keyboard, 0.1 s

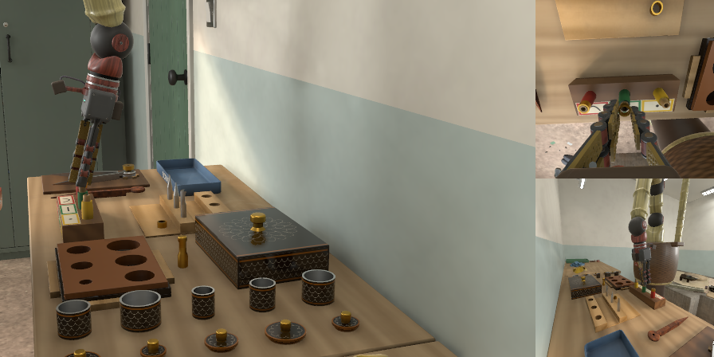R -371 341 1356, -24 97 -9, 33 0 -94, 18. Camera 449, 0 25 97, 100 -1 0

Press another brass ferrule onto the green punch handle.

> a1 f1 i1 l2 x18
